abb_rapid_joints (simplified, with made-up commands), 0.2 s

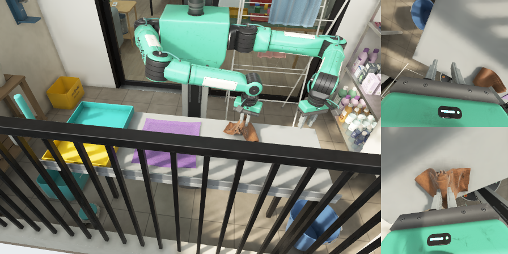R joints 97 -18 -99 78 -82 80 -67, 439 263 64, 0 1 -100, -32 -95 -1, 13. L joints 85 85 -80 111 -89 95 -135, 468 511 110, 0 0 -100, 34 -94 0, 34. Torso joints 582. Base. Camera 1257 91 829, -71 -6 -71, -10 100 1
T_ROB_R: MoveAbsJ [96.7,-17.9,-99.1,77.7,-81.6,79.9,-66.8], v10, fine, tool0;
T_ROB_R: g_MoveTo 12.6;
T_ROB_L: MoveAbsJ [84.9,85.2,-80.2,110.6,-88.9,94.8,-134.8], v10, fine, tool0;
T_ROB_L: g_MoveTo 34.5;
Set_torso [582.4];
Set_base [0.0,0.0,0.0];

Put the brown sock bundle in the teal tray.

T_ROB_R: MoveAbsJ [99.9,-12.8,-95.4,84.0,-80.5,80.0,-67.8], v300, fine, tool0;
T_ROB_R: g_MoveTo 8.6;
T_ROB_L: MoveAbsJ [84.9,84.4,-79.6,112.3,-88.6,95.3,-123.9], v80, fine, tool0;
Set_base [0.0,-0.1,0.0];
